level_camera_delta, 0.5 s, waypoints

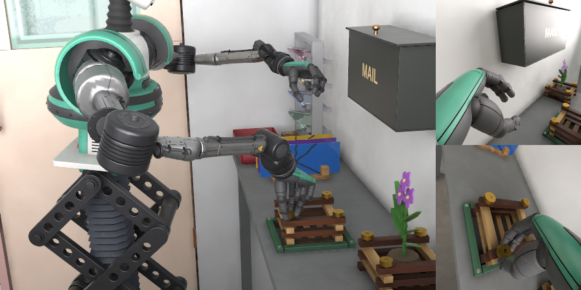R 144 553 1242, 0 100 -1, 61 1 80, 17, tips 15 30 124, 24 63 125, 6 60 125, -10 42 56, -22 42 51. L 237 350 1589, 6 71 -71, -83 43 36, 32, tips 15 -23 124, 24 -71 125, 6 -70 125, -10 -40 66, -21 -39 59. Base. Camera 641, -1 29 96, 100 4 0

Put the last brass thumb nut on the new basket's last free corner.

R498502498500605499485t502510498i499493498m500497499r500500500l501499500 L501501501501501500500t500500500i500500500m500500500r500500500l501500499 B499499500
